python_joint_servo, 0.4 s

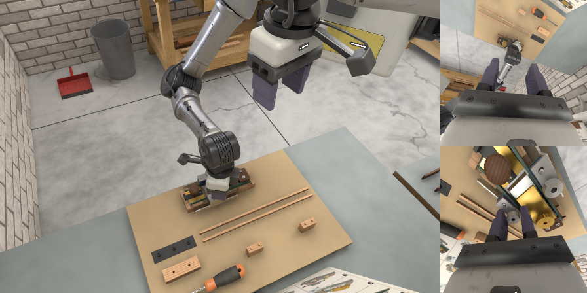R joints 28 26 -52 109 38 -104 124, 414 -120 84, 1 0 -100, -93 -37 -1, 26. L joints 118 17 -95 101 117 -89 -29, 439 -1 502, 0 0 -100, 93 -36 0, 52. Torso joints 463. Base. Camera 807 115 808, -56 -33 -76, -52 86 0
right.servo_j([0.483, 0.456, -0.902, 1.897, 0.667, -1.810, 2.171])
right.gripper.move(0.026)
left.servo_j([2.057, 0.304, -1.664, 1.763, 2.034, -1.545, -0.509])
left.gripper.move(0.052)
torso.move(0.463)
base.move(0.000, 0.000, 0.000)

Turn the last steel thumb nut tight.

right.servo_j([0.642, 0.546, -1.115, 1.895, 0.811, -1.685, 1.342])
left.servo_j([2.058, 0.304, -1.663, 1.761, 2.035, -1.546, -0.510])
